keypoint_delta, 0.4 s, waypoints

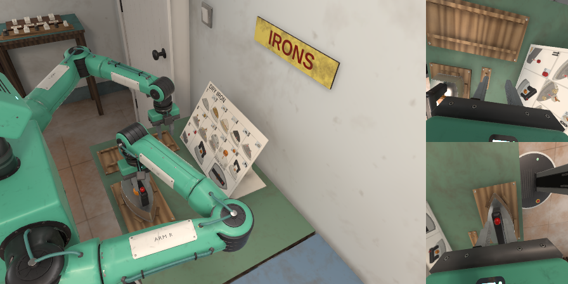R -206 789 655, 0 100 0, -87 0 -49, 27. L -159 797 927, 0 100 1, 86 0 51, 39. Base. Camera 936, 3 67 74, 100 -4 0

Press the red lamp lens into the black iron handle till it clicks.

R550460460500500500500500500 L500500499500500502500500501 B500500500
